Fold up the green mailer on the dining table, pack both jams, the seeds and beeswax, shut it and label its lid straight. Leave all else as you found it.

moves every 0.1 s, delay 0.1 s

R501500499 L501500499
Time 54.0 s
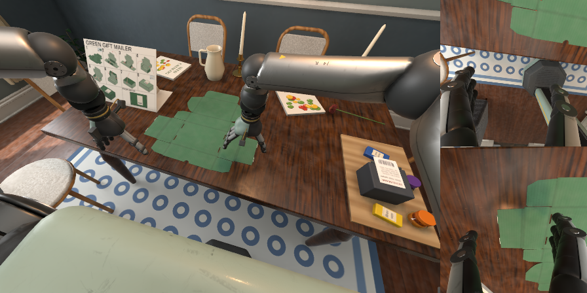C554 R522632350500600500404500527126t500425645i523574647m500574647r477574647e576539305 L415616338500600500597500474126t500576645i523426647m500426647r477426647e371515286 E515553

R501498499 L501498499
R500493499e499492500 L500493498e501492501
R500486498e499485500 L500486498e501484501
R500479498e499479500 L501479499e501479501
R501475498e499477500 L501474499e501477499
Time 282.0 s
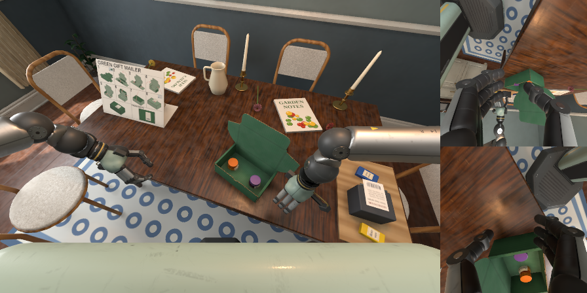C556 R564657302499600500420499439072t500454645i523544647m500544646r477544647e628556288 L430639321565576499501500600033t500527645i523476646m500475647r477475647e354555259 E500555

R525501506500519500500
R523501507500518500500
R522500507500517499500
R522500507500516499500
R522501507500516500500
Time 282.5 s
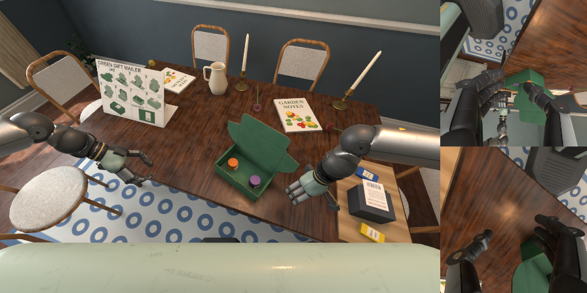C556 R577657305500600499405500470073t500454645i523544647m500544646r477545647e635556275 L430639321565576499501500600033t500527645i523476646m500475647r477475647e354555259 E500555

R521501506500517500500
R521500506500517500500
R521500506501516500500
R521501506501516500500
R522501506500517500500
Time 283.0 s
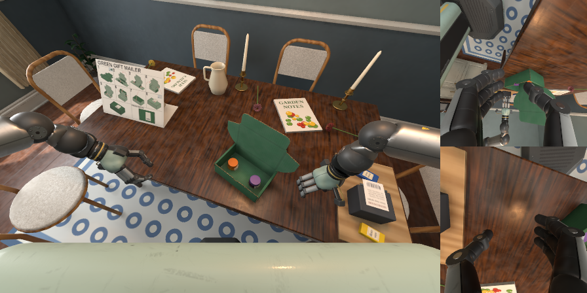C556 R589657309499600500400499502073t500454645i523544647m500544646r477545647e638556266 L430639321565576499501500600033t500527645i523476646m500475647r477475647e353555259 E500555

R520501506500516500500
R512501504500509500500
R504501500500503500500
hold
R500500499
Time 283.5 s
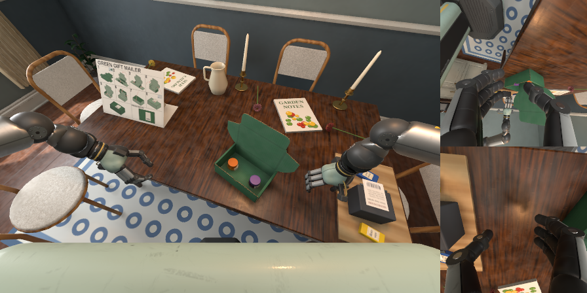C556 R595657312499600500402499520073t500454645i523544647m500544646r477545647e640556262 L430639321565576499501500600033t500527645i523476646m500475647r477475647e353555259 E500555

hold
hold
R499501499
hold
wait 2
R509501503500507499500
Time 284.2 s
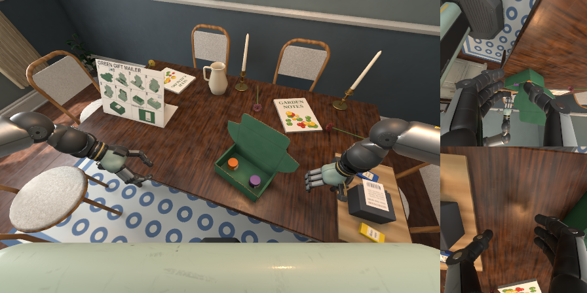C556 R595657312499600500402499520073t500454645i523544647m500544646r477545647e640556262 L430639321565576499501500600033t500527645i523476646m500475647r477475647e353555259 E500555

R518500506500514499500
R521500506500516500500
R521500506500517500500
R521500506500517500500
R521501506500517500500
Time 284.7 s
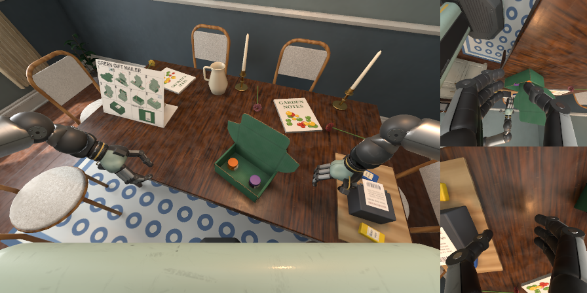C556 R605657315500600500411500545073t500454645i523544647m500544646r477545647e640556259 L430639321565576499501500600033t500527645i523476646m500475647r477475647e353555259 E500555

R521501506500516499500
R521500506500516499500
R522500506501517500500
R522500506501517500500
R521500506500517500500
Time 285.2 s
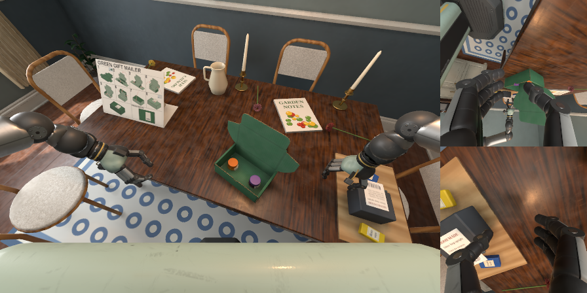C556 R617657319500600500430500571073t500454645i523544647m500544646r477545647e641556257 L430639321565576499501500600033t500527645i523476646m500475647r477475647e353555259 E500555

R521501507500516500500
R521501507500516500500
R521500507500517500500e500497503
R521500506500517499500e499496504
R521500506501516499500
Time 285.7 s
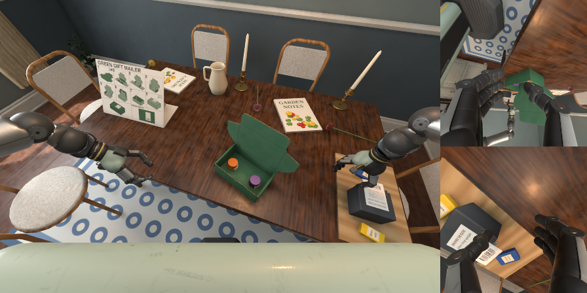C556 R629657323500600500456500590073t500454645i523544647m500544646r477545647e641555257 L430639321564576499501500600033t500527645i523476646m500475647r477475647e353555259 E500555

R520500506501516500500
R521500506500517500500
R521500507500517500500
R521500507500517500500
R521500506500516499500
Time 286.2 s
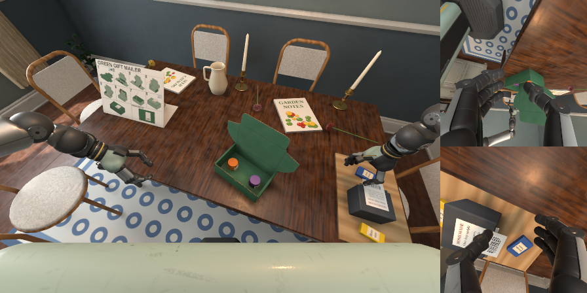C556 R640656327500600500487500599073t500454645i523544647m500544646r477545647e640555260 L430639321564576499501500600033t500527645i523476646m500475647r477475647e353555259 E500555

R520500506500516499500
R521500506501517500500
R521500506501516500500
R521500506500516500500
R520500507500517500500
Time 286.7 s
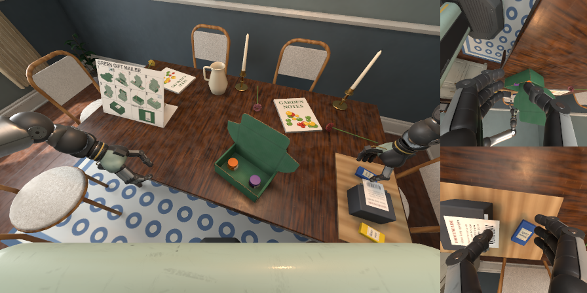C556 R652656331500600500518500598073t500454645i523544647m500544646r477545647e639556264 L430639321564576499501500600033t500527645i523476646m500475647r477475647e353555259 E500555

R521500507500517499500
R520500506500516499500
R521500506500517500500e492499517
R521500506501517500500 Le501499501
R521499507501517499500
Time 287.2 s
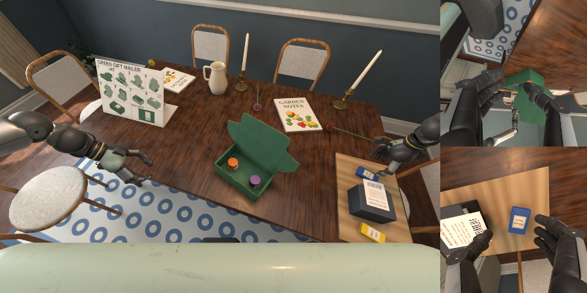C556 R664655335500600500549500587073t500454645i523544647m500544646r477545647e636555272 L430638321564576499501500600033t500527645i523476646m500475647r477475647e353554258 E500555

R519500505500515499500
R511501503500509500500
hold
hold
hold
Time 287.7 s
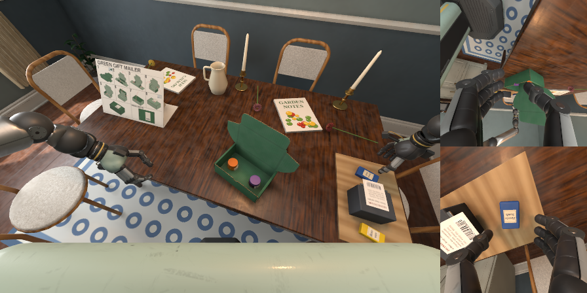C556 R670656337500600500564500577073t500454645i523544647m500544646r477545647e632558279 L430639321564576499501500600033t500527645i523476646m500475647r477475647e353554258 E500555

hold
hold
R500501499500495499500t500497500i500503500m500504500r500503500
R499502499500491499500t500493500i500507500m500507500r500507500
R499502499500490500500t500490500i500510500m500510500r500510500
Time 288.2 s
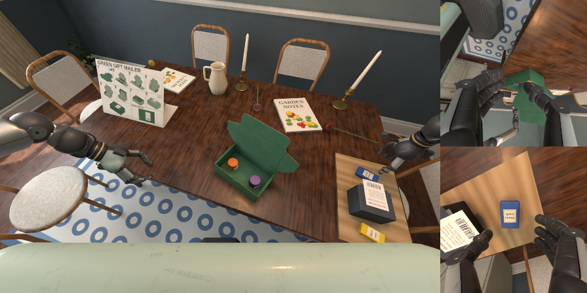C556 R671656337501600500560500580075t500453645i523546647m500546646r477546647e632557279 L430639321564576499501500600033t500527645i523476646m500475647r477475647e353554258 E500555

R499501498500489500500t500488500i500512500m500511500r500511500
R499502498500489500500t500489500i500510500m500510500r500510500
R500502498500489500500t500493500
R499502499500489500500
R499501499500489500500
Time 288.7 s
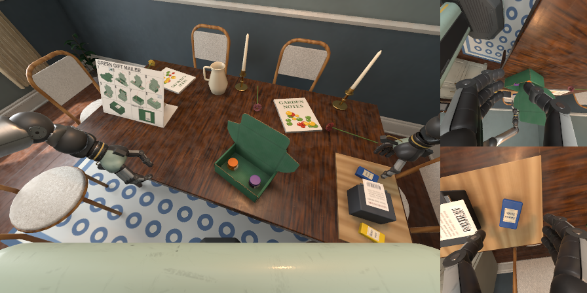C556 R671657337500600500542500591102t500440645i523559647m500559647r477559647e632557279 L430639321564576499501500600033t500527645i523476646m500475647r477475647e353554258 E500555

R499501499500490500500
R499502499500490500500
R499502498500489500500
R499502498500489500500
R499501499500489500500
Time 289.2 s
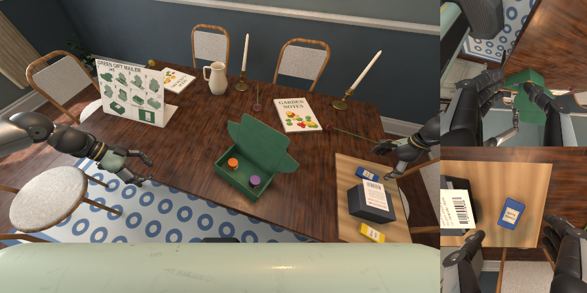C556 R670658336500600500522500597103t500439645i523560647m500560647r477560647e632557279 L430639321564576499501500600033t500527645i523476646m500475647r477475647e353554258 E500555

R499501499500490500500
R499502498500490500500
R499502498500489500500
R499502498500489500500
R499502499501489500500
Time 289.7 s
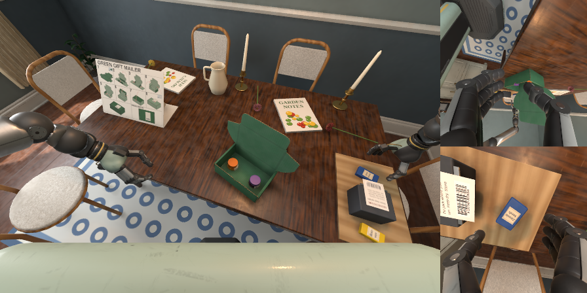C556 R670659336500600500502500600103t500439645i523560647m500560647r477560647e632557279 L430639321564576499501500600033t500527645i523476646m500475647r477475647e353554258 E500555

R499502499501487500500
R499503498500485499500
R499503498500484499500
R499503498500483500500
R499503499500483500500
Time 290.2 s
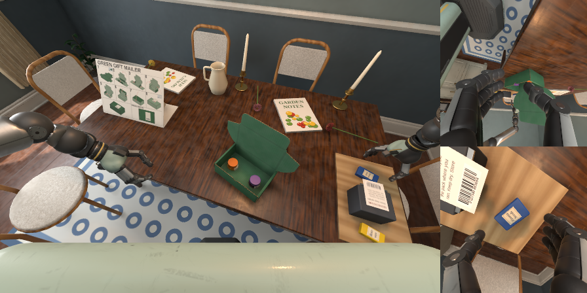C556 R670660336501600500474500597103t500439645i523560647m500560647r477560647e633557278 L430639321564576499501500600033t500527645i523476646m500475647r477475647e353554258 E500555

R499503499500484500500
R499504498500485500500
R499504498500486500500
R499503499500488500500
R499503499500489500500
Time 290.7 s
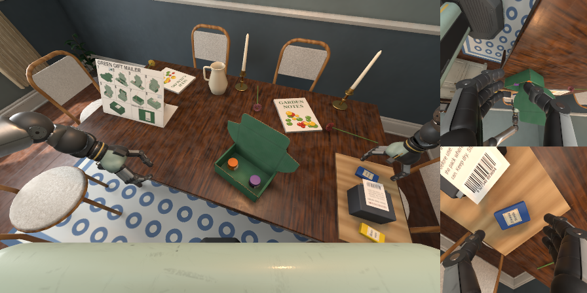C556 R670662336500600500448500585103t500439645i523560647m500560647r477560647e632557279 L430639321564576499501500600033t500527645i523476646m500475647r477475647e353554258 E500555

R499504498500489500500e499505501
R499504498500490500500e499507501
R500504498500492500500
R500504499500493500500
R499504499500493500500
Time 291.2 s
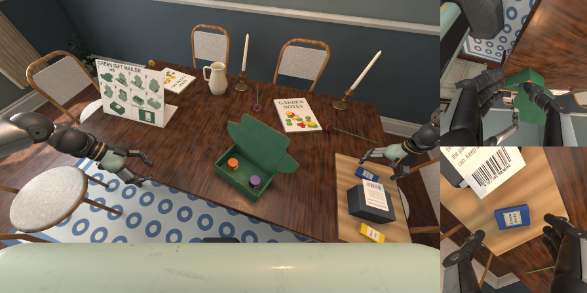C556 R670664335500600500433500574103t500439645i523560647m500560647r477560647e632559279 L430639321564576499501500600033t500527645i523476646m500475647r477475647e353554259 E500555

R499504499500494500500
R499505499500495500500
R499505499500496500500
R499505499
R499506499501498499500
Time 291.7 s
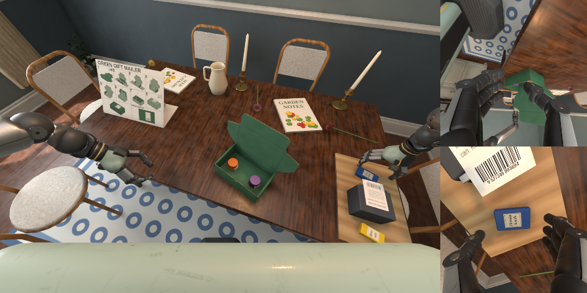C556 R669667335500600500426500567103t500439645i523560647m500560647r477560647e631560280 L430639321564576499501500600033t500527645i523476646m500475647r477475647e353554258 E500555

R499511499
R500518498500500500500
R500521499
R500520500
R499519500
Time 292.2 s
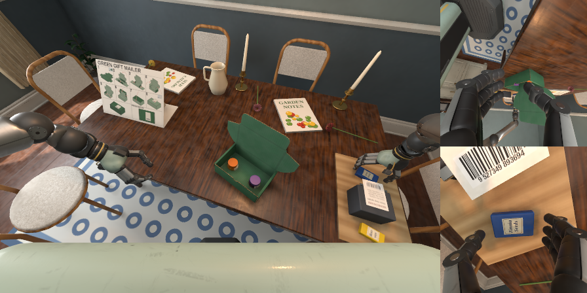C556 R670675335500600500425500566103t500439645i523560647m500560647r477560647e630565282 L430639321564576499501500600033t500527645i523476646m500475647r477475647e353554258 E500555

R499516498
R499509499
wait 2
Rt500504500i500499500m500498500r500499500
Rt500507500i500495500m500495500r500495500
Rt500510500i500492500m500491500r500492500
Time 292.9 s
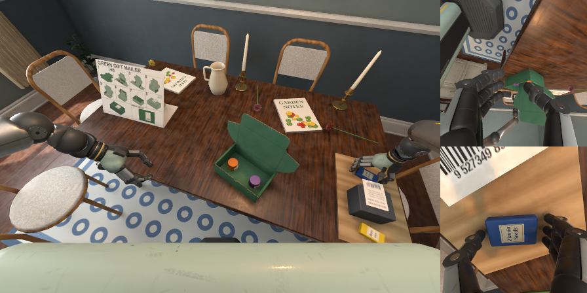C556 R669680335501600500425500566101t500440645i523559647m500559646r477559647e627569284 L430639321564576499501500600033t500527645i523476646m500475647r477475647e353554258 E500555

Rt500510500i500489500m500489500r500489500
Ri500489500m500488500r500489500
Rt500505500i500489500m500495500r500489500
Rt500493500i500501500m500501500r500495500
Rt500500501i500499500m500498500r500499500
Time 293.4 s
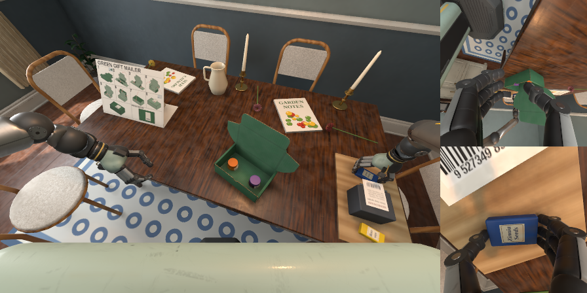C556 R669680335501600500425500566083t500448645i523547647m500548646r477547647e628569284 L430639321564576499501500600033t500527645i523476646m500475647r477475647e353554258 E500555

Rt500509501i500497500m500494500r500498500
Rt500515500i500492500m500491500r500494500
R500497499t500517499i500490500m500489500r500490500
R500480499t500516499i500488500m500488500r500488500
R499461499t500516499i500488499r500488499
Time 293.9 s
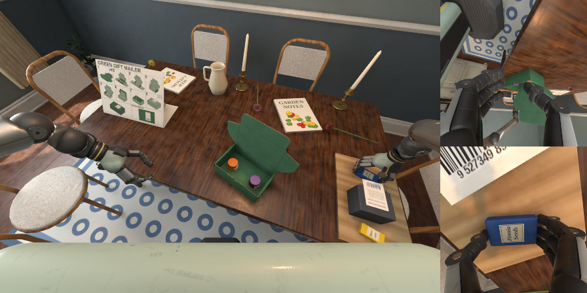C556 R669679335501600500425501566080t500448645i523546647m500546647r477546647e628569284 L430639321564576499501500600033t500527645i523476646m500475647r477475647e353554258 E500555

R499451498i500489499r500489499
R499454498i500491499r500491499
R499473499
R499492499
R500500499
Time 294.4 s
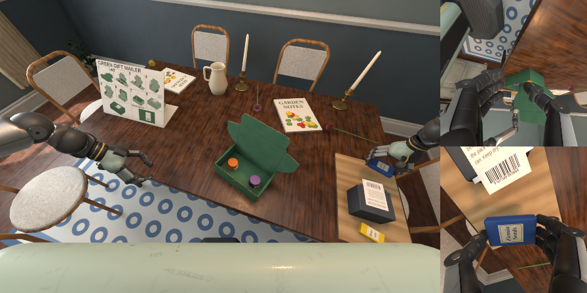C556 R669659335501600500425500566080t500447645i523545647m500544647r477544647e634557277 L430639321565576499501500600033t500527645i523476646m500475647r477475647e353554259 E500555

hold
R499498499
R495483497500498500500
R488471495500495500500
R475478491500490500500
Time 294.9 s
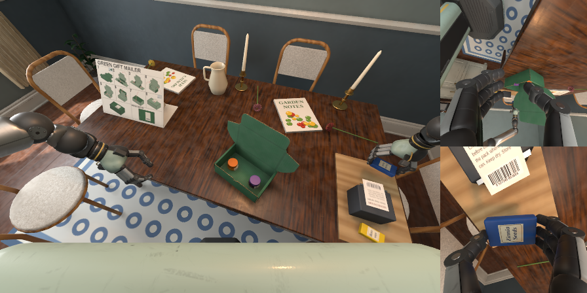C556 R668654335501600500424500565080t500447645i523545647m500544647r477544647e634555275 L430639321564576499501500600033t500527645i523476646m500475647r477475647e353554258 E500555

R463492487500486500500
R458499486500483500500e508495477 Le500500501
R455501485500482500500
R456502485500483501500
R457502485499483501500
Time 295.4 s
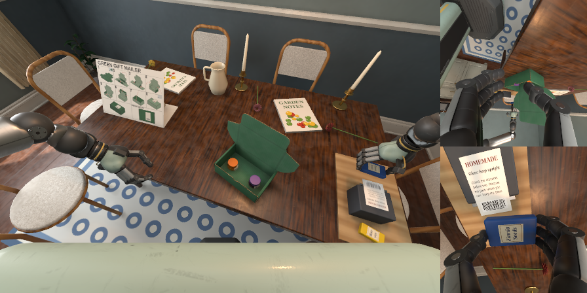C556 R647650328501600500408501540080t500447645i523545647m500545647r477544647e640552261 L430639321564576499501500600033t500527645i523476646m500475647r477475647e353555259 E500555

R457501485499482500500
R455501485500482500500
R455502485500483501500
R457502485500483501500
R457501485500482501500
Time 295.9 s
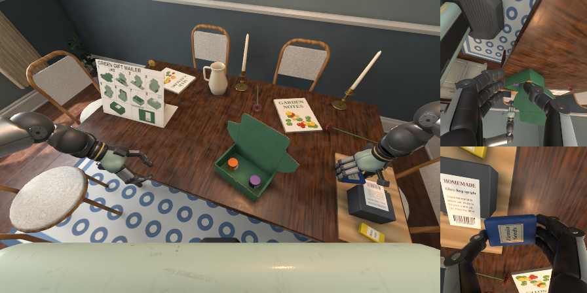C556 R623651321501600500400501507080t500447645i523545647m500545647r477544647e641553255 L430639321564576499501500600033t500527645i523476646m500475647r477475647e353555259 E500555

R456501485500482501500
R457501486500483500500
R456502485499483500500e496495516 Le499500501
R456502485499482501500e494494520
R456501486500482501500e493495522
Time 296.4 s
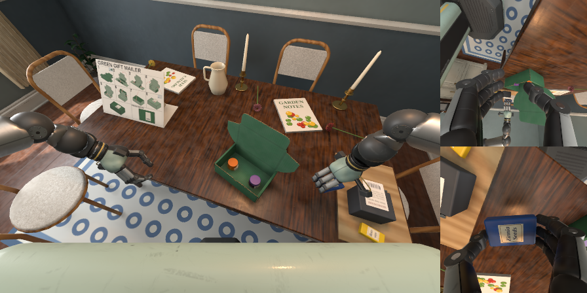C556 R599651313500600500404500474080t500447645i523545647m500545647r477544647e640553259 L430639321564576499501500600033t500527645i523476646m500475647r477475647e353554259 E500555

R456502485500483500500e492496526
R456502484500483500500e489496530
R457501485500482501500e486497532
R458501486500482501500e482496536
R456502488500483500500
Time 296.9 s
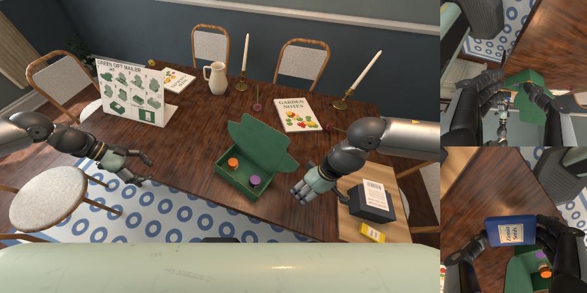C556 R575651305500600500418500443080t500447645i523545647m500544647r477544647e635550274 L430639321565576499501500600033t500527645i523476646m500475647r477475647e354554259 E500555

R455502492500485500500
R458502501499488501500
R461501510500492501500
R462502520500495501500
R463502529e460497534
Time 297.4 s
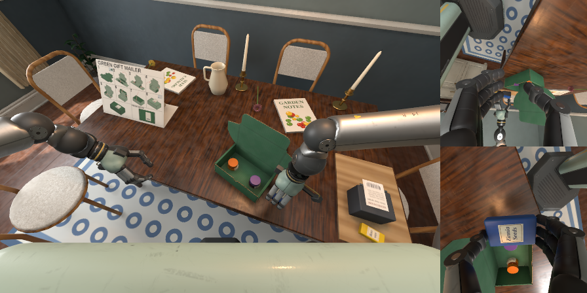C556 R552653306500600500433500426080t500447645i523545647m500545647r477544647e619550298 L430639321565576499501500600033t500527645i523476646m500475647r477475647e354555259 E500555

R463502534e462494530
R464502535
R464503537
R466505539
R476511538
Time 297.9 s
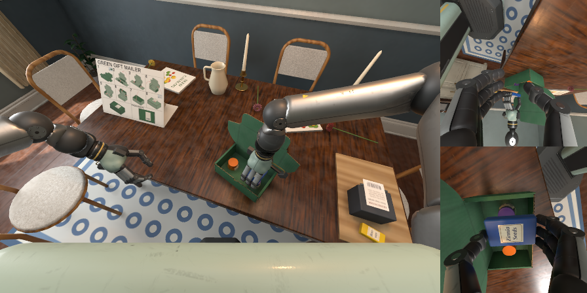C556 R531654326500600499434499425080t500447645i523545647m500545647r477544647e598549314 L430639321565576499501500600033t500527645i523476646m500475647r477475647e354554258 E500555

R488519534
R497532523
R501542511e488522504
R502543504
R503538501
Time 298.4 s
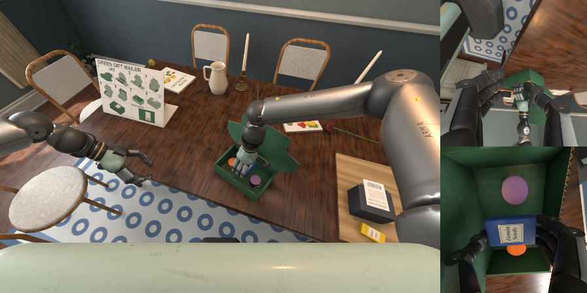C556 R526669339500600499434499425080t500447645i523545647m500544647r477544647e585557319 L430638321565576499501500600033t500527645i523476646m500475647r477475647e354554258 E500555

R502530499
R502522499
R502512499
hold
hold
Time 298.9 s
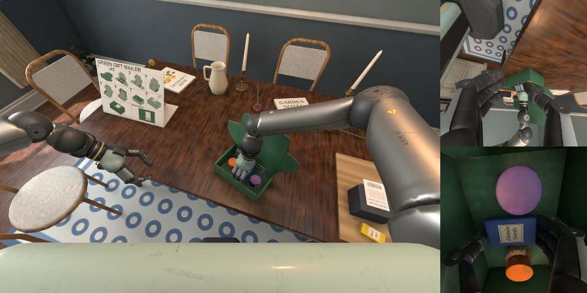C556 R526681340500600500434500425080t500447645i523545647m500545647r477544647e583566320 L430638321565576499501500600033t500527645i523476646m500475647r477475647e354554258 E500555

R501500499
hold
hold
hold
R502500499
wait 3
Rt500509501i500496500m500495500r500496500
Rt500501500i500500501m500500501r500500501
Rt500499500i500501500m500501500r500501500
hold
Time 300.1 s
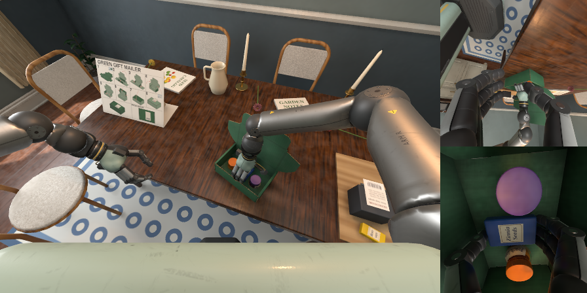C556 R527681340500600500434500425081t500447645i523546647m500545647r477545647e583566319 L430638321565576499501500600033t500527645i523476646m500475647r477475647e354554258 E500555

Rt500499500i500500499m500500499r500500499
Rt500499500i500501500m500501500r500501500
Rt500495500i500505500m500505500r500505500
Rt500496500i500506500m500507500r500507500
Rm500505500
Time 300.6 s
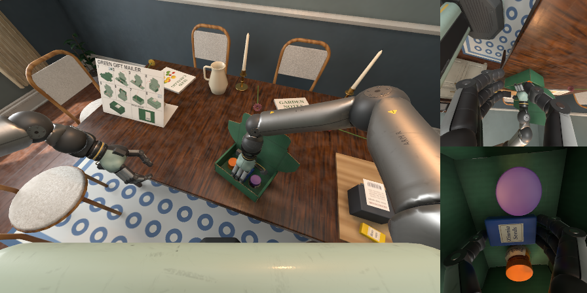C556 R527681340500600500434500425085t500445645i523548647m500548647r477547647e583566319 L430638321565576499501500600033t500527645i523476646m500475647r477475647e354554258 E500555

Rt500499499r500503500
hold
Rt500500499
hold
R501500499
Rt500500499
Rt500500499
R501500500t500501500
hold
R501487499t500500501
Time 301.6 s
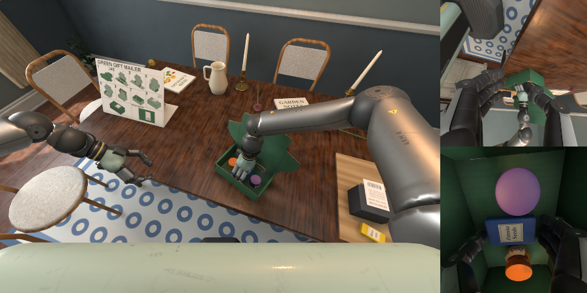C556 R527681340500600500434500425091t500444644i523553646m500552647r477553647e583566319 L430638321565576499501500600033t500527645i523476646m500475647r477475647e354554258 E500555

R501466499
R500454495e509468500
R499455488
R503466477t500501500
R508479466t500502500
